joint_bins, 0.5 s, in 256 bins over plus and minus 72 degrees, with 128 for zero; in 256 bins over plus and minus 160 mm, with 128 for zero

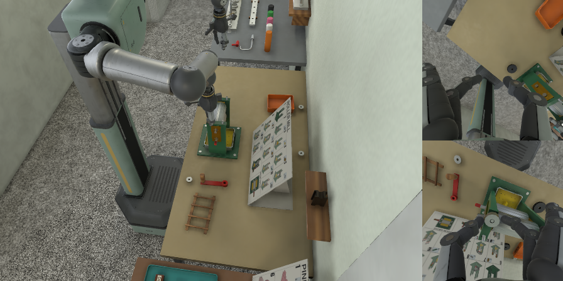R joints 93 21 -116 115 -66 -8 68, 403 -75 252, 0 1 -100, -41 91 0, 30, tips 0 -25 145, 23 94 136, 0 23 146, -23 94 136. L joints 110 73 -123 125 -76 -2 -91, 392 365 324, 0 -1 -100, 63 -78 0, 38, tips 0 29 145, 23 -100 131, 0 -27 147, -23 -103 129. Torso joints 920. Base. Camera 602 -990 1277, -13 61 -78, 99 15 -5

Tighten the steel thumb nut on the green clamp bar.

137 124 117 129 138 132 28 61 128 128 128 128 130 126 128 128 128 128 132 124 128 128 128 128 128 128 128 76 128 128 128 128 128 128 128 128 128 128 128 128 128 128 128 128
